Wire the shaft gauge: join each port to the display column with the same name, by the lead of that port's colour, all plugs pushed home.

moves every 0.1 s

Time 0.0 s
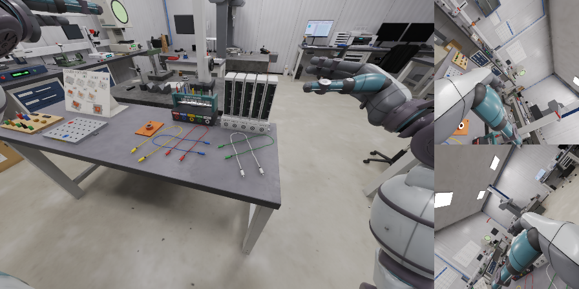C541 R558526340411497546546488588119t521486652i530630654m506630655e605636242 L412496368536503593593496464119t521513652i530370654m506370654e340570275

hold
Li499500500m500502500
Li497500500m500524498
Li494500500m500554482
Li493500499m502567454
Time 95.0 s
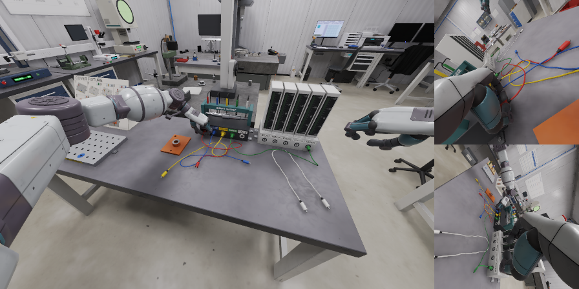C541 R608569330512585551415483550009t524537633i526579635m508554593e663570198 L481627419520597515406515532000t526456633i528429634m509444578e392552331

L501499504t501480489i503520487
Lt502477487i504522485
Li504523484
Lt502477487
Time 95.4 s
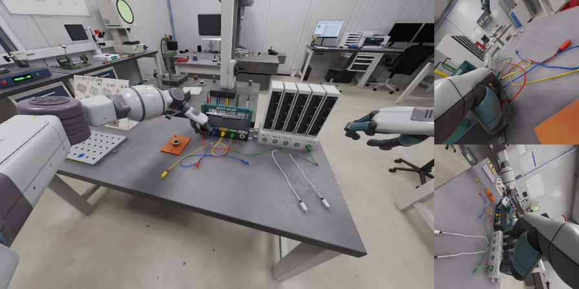C541 R608569330512585551415483550009t524537633i526579635m508554593e663570198 L481627420520597515406515532000t527455633i528429635m509444578e393553331

Li504523484
L500499504
hold
L500498504503501499500
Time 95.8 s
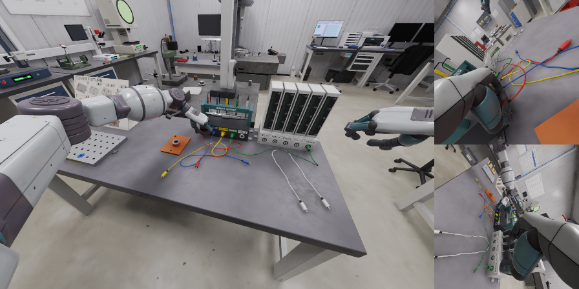C541 R608569330512585551415483550009t524537633i526579635m508554593e663570198 L481627420520597515406515532000t527455633i528429635m509444578e393553331

L500497504506503498500
L500496506506504498500
L500496509505503499500e502497501
L501496511504501499500e505497503
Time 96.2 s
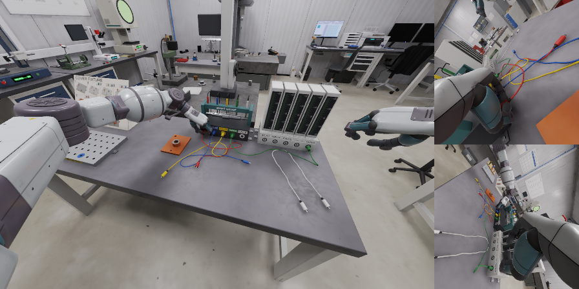C541 R608569330512585551415483550009t524537633i526579635m508554593e663570198 L481627420523595520408514537000t528455633i528429635m509444578e392553331

L502496511
L501497509t499476485i504523485
hold
hold
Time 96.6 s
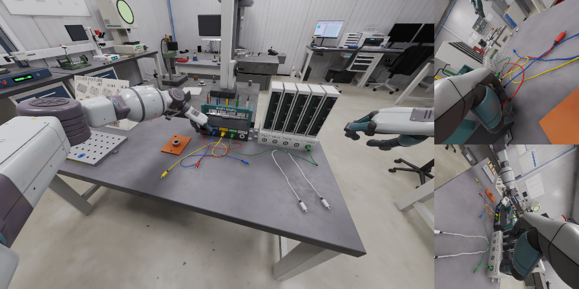C541 R608569331512585551415483550009t524537633i526579635m508554593e663570198 L482627422524594523409514538000t530455633i528429635m509444578e392553331

R499506500499508501500 L500498504t498485492i502515492
R498511498498517501500 L500499501t500497499i501503499
R496514496497523502500 L499499501t501501500i501500500
R496516495497526504500 L499499501499500500500i501499500
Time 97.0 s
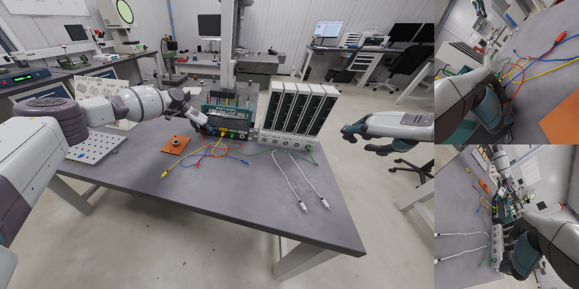C541 R607572329520586546425483564009t524537633i526579635m508554593e664569195 L481627422524594523409514538000t530456634i527428635m509444578e391553331

R496518494499529505500 L499500501t500501499
R496519494500531505500 L499499501t500501499i500499499
R496519493501533505500 L498493502t500504499i500496499
R496519493502534505500 L497484500500499500500t497507500i498493499m500499504
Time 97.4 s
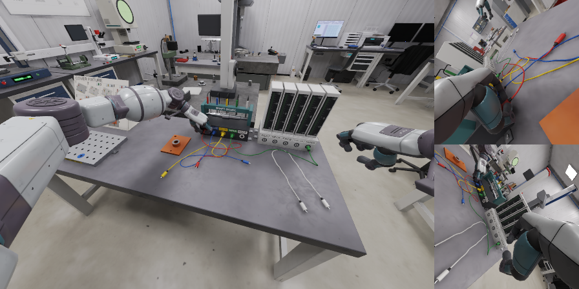C541 R606580326530589533461480590009t524537633i526579635m508554593e662575198 L481626422524595522409514538002t530457633i528426635m509443579e391553331

R496520493502535505500 L494469488502498500500t496505500m500502509e476480489
R496521493502536505500 L490457474505496500500t496503501i499497501m500502513e458472478
R496520492500535504500 L485453463510494501500t497500501i500500501e445471466
R496519493498533504500 L483455459514492501500t498500500e443473459
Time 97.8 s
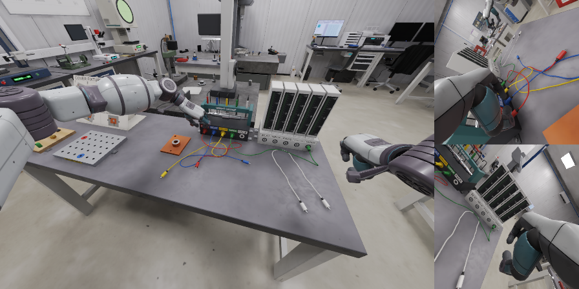C541 R605590322536592516519476595009t524537633i526579635m508554593e654591212 L477609413521592532406510534010t526463633i526420635m509446591e375542321

R496517495497525503500 L485467466512492501500e454479462
R498511498497516502500 L490477478509494501500e470487473
R500510499497512502500e491510518 L492485484507496501500m500500501e479491479
R499509500498510502500e501492513 L492486484507496501500
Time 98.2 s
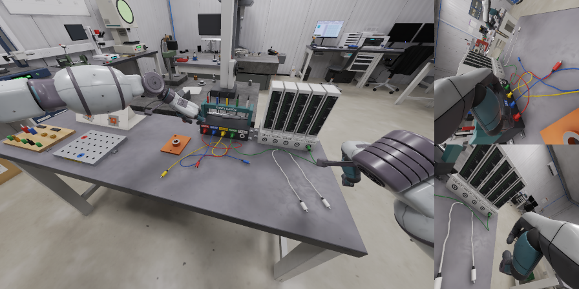C541 R604596319533594503547481586009t524537633i526579635m508554593e648599224 L471597401515586548403503525009t525463633i526421635m509445592e360535308

R498505500499509501500e516461509 L491481484508495500500
R498509497498509502500e523446508 L488483479506494500500
R500508497498510503500e521443508 L485477477504494499500
R501509498498511504500e516448509 L483476474503493498500
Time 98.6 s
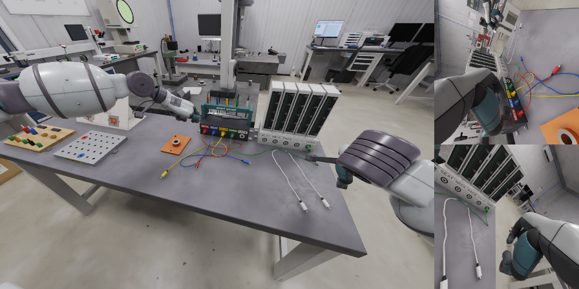C541 R603599319531595497559483579009t524537633i526579635m508554593e656580228 L466588393511581557401501517009t525463633i526421635m509445593e351532298

R501511498499512505500e510454510 L483475474501493497500
R500515497499514505500e507460511 L483476475496495495500
R499517497499515506500e504465512 L483476477493496493500
R500521497499517506500e501473513 L483477478492496493500
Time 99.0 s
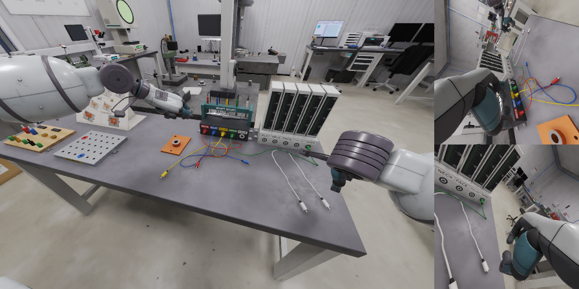C541 R604605318525596491573487567009t524537633i526579635m508554593e659562233 L460579384511582557401507509009t525463633i526421635m509445593e342533285

R500536495499522507500e498486514 L484480478493495493500
R500548495500525507500e496492516 L486483480495495494500
R500542496500518505500e496494513 L491491488
R500526499500509502500e498494508 L497497497499500499500
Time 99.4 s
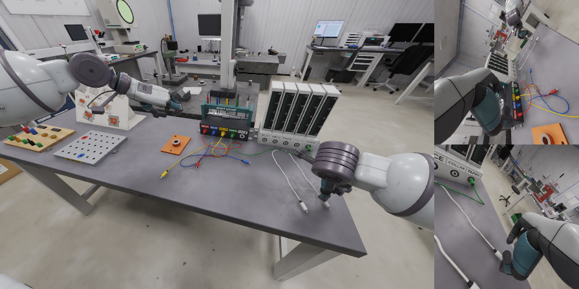C541 R603621315512598485592495540009t524537633i526579635m508554593e658557238 L453571374515585551401517501009t525463633i526421635m509445593e336536275

R499512501e499495505
R500504500
hold
hold
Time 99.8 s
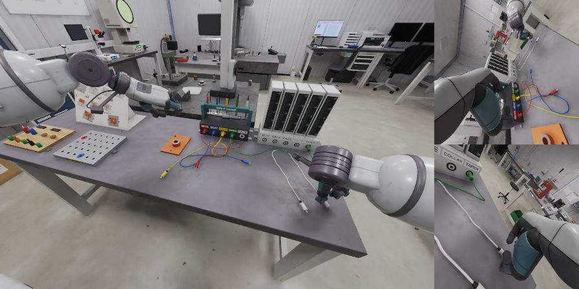C541 R603626315510598484593496536009t524537633i526579635m508554593e658556239 L453571374515585550401517501009t525463633i526421635m509445593e336536275

hold
hold
R500506501501502501500
R501512501501504501500
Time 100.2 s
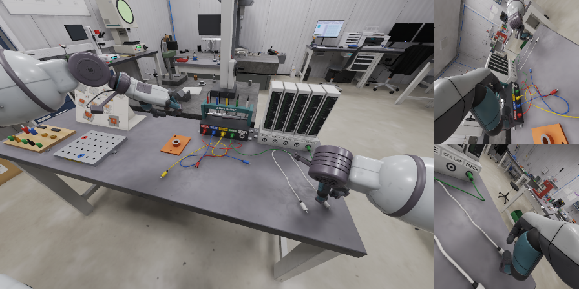C541 R603627315509598485594497535009t524537633i526579635m508554593e658557239 L453571374515585550401517501009t525463633i526421635m509445593e336536275

R501514501
R500513501
R500510500
R500508500
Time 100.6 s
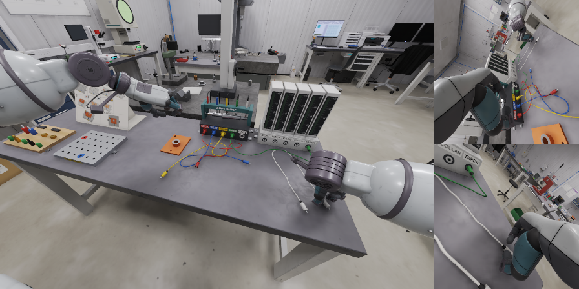C541 R603632315508598485595497532009t524537633i526579635m508554593e657560240 L453571374515585550401517501009t525463633i526421635m509445593e336536275

R500506500
R500505500
hold
hold
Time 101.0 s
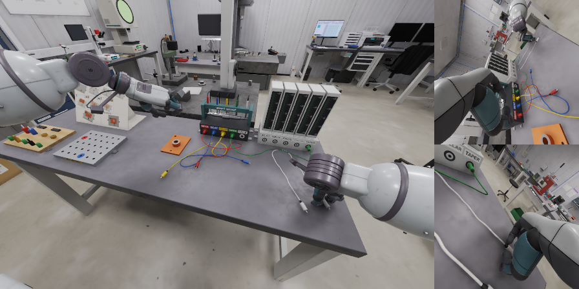C541 R603634315508598485595497532009t524537633i526579635m508554593e657561240 L453571374515585550401517501009t525463633i526421635m509445593e336536275

R500500500
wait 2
R500502500
R500503500
R500500500
Ri499501501
hold
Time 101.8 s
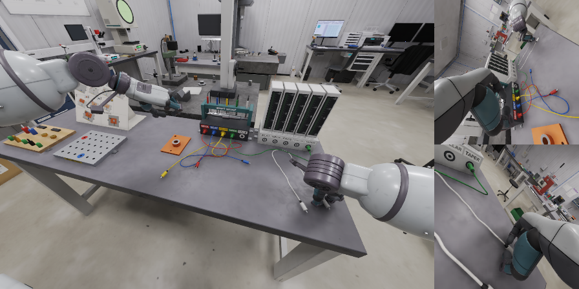C541 R603634315508599485595497532009t524537633i526579635m508554593e657561240 L453571374515585550401517501009t525463633i526421635m509445593e336536275

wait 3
R502501499
R502502499t500501500i500499500
Rt500505500i501495500
R501502499
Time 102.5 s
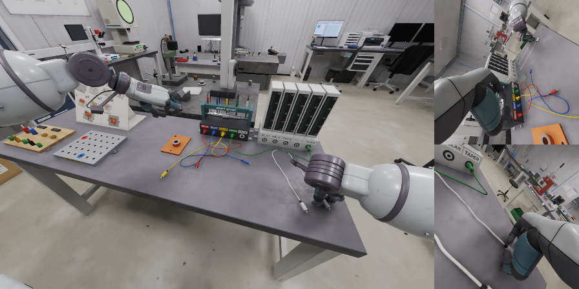C541 R604635315509599485595497532007t524538633i526578635m509554593e657561239 L453571374515585550401517501009t525463633i526421635m509445593e336536275

hold
Rt500502500i500496501
Rt500502500i500496501
Rt500501498i500497499m500500499
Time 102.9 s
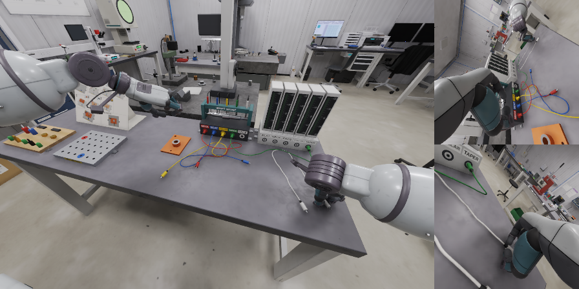C541 R604635315509599485595497532002t524542633i527574635m509554593e657561239 L453571374515585550401517501009t525463633i526421635m509445593e336536275

Rt501512494i502489494m500500496
Rt503521488i504481488
Rt504523487i505480487m500500496
Rt504524487i504478487m500500496
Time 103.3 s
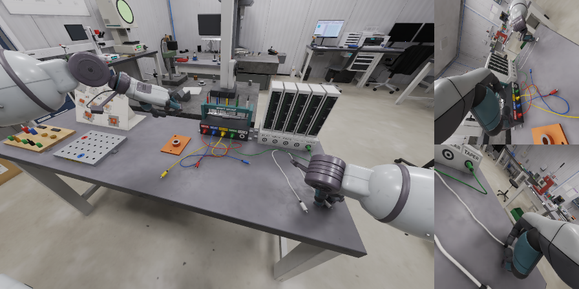C541 R604635315508599485595497532000t524544632i527571634m509554590e657561239 L453571374515585550401517501009t525463633i526421635m509445593e336536275

Rt504520490i504481490m500500496
Rt503516493i503484492m500500496
Rm500500496
Rt504518490i503482489m500500496
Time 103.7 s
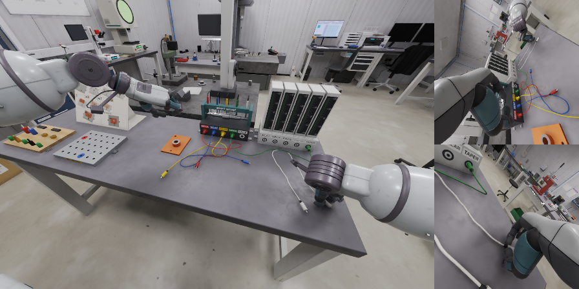C541 R604635315509599485595497532000t523545632i529571634m509554585e657561239 L453571374515585550401517501009t525463633i526421635m509445593e336536275

Rt505521489i502480487m500500496
R500498501t506523487i502478485m500500496
R499490501m500501497
R496477503500496499500t506521488i504479486
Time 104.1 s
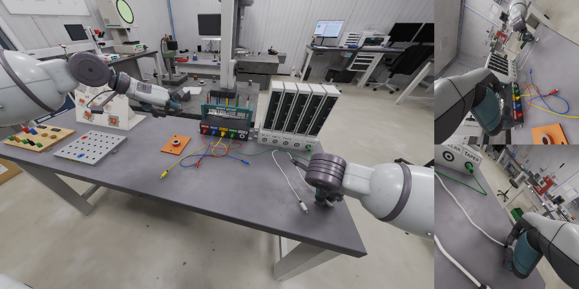C541 R604633315508599485595497532000t522545632i527571635m509555579e657560239 L453571374515585550401517501009t525463633i526421635m509445593e336536275

R491464507500489499500t506518491i504482489m500501498
R483458514500480499500t505514494i502485492m500501497e501478505
R475458522501471498500t505510496i502489494e500475508
R470465528501466498500m500501499e498480509
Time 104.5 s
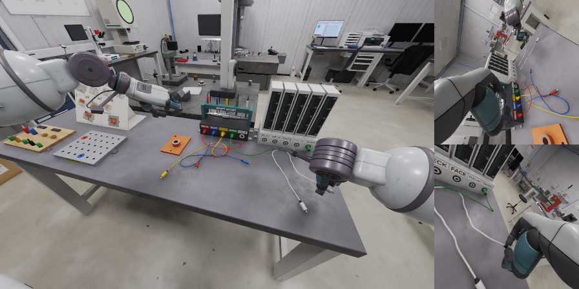C541 R597616321514598489581494558000t523545632i527571635m509556576e657552242 L453570374515585550401517501009t525463633i526421635m509445593e336536275

R467476531501465499500t505513494i503486492m500500501e498486508
R466484532501465499500t504516492i503484490m500500502e497490508
R465490533502465499500t504519490i503482488e498493507
R464494534502465500500t505521488i504480486e497497507
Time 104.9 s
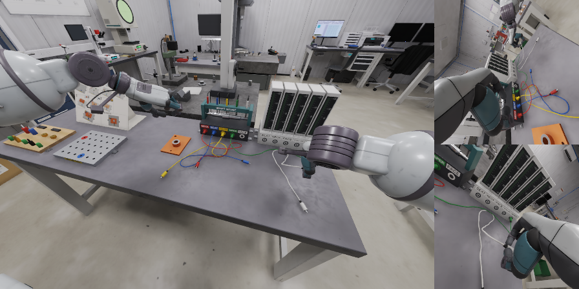C541 R583608336521598499541492591000t524545632i527571635m509556578e656547246 L453571374515585550401517501009t525463633i526421635m509445593e336536275

R463498535502464501500t505523487i505478485e496500507
R462499536503464501500e495499509
R462501537503465501500t505525486i505476484e494499512
R461502538502465501500e491501517
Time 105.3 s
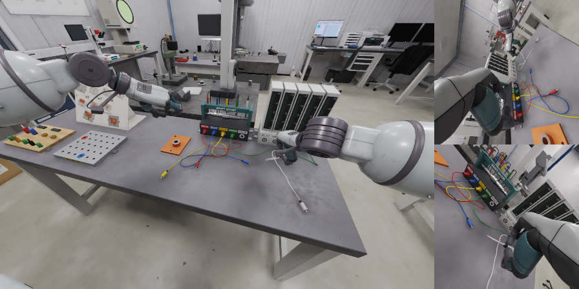C541 R566607352519598511489491599000t523545632i527571635m509556578e653546252 L453571374515585550401517501009t525463633i526421635m509445593e336536275

R460503540502464502500e488500521
R461505540502465503500e486497524
R463505540502467503500e482495528
R467507536502470502500e480496529
